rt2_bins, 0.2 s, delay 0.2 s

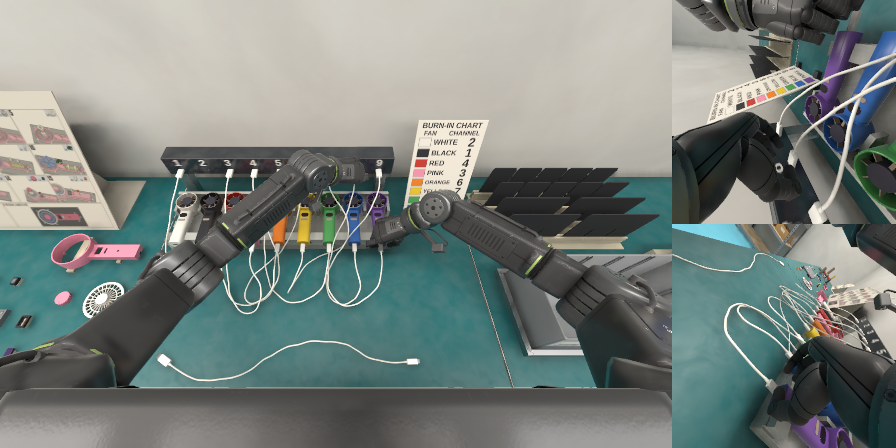R 474 -123 71, 14 1 -99, -9 100 0, 11, tips 14 23 90, 14 56 91, 5 37 63, -8 34 55, -18 33 50. L 637 -36 164, 69 4 -72, -4 100 1, 15, tips 14 -20 90, 14 -59 91, 6 -37 62, -8 -34 55, -18 -33 50. Base. Head 0 56. Camera 126 -2 695, 56 0 -83, 0 -100 0

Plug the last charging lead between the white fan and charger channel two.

0 113 124 134 128 126 105 220 128 128 128 128 128 128 128 128 128 128 128 128 128 128 128 103 157 126 128 128 143 208 128 128 128 128 128 128 128 128 128 128 128 128 128 128 128 128 128 128 128 128
